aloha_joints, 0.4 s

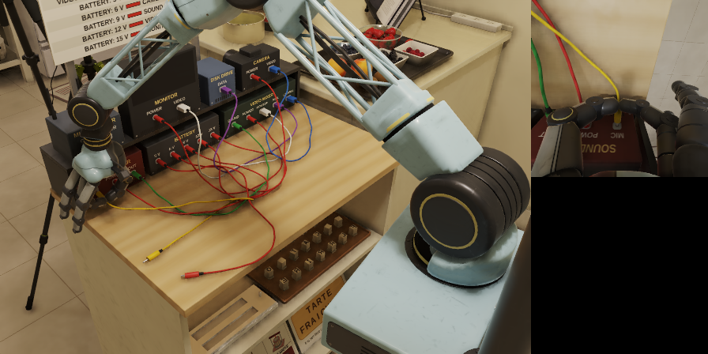R joints 9 55 26 84 -32 42 -52, 854 105 33, 11 1 -99, 15 99 3, 0, tips 0 -13 158, 30 95 176, 0 8 161, -30 94 176. Torso joints 493. Camera -55 687 832, 48 -66 -59, -81 -59 0
[0.153, 0.955, 0.452, 1.470, -0.564, 0.730, -0.901, 0.00, 0.000, -0.013, 0.158, 0.030, 0.095, 0.176, 0.000, 0.008, 0.161, -0.030, 0.094, 0.176, 0.493]

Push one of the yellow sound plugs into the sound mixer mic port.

[0.151, 0.947, 0.451, 1.472, -0.573, 0.721, -0.907, 0.00, 0.000, -0.003, 0.153, 0.030, 0.095, 0.176, 0.000, -0.007, 0.151, -0.030, 0.094, 0.176, 0.493]
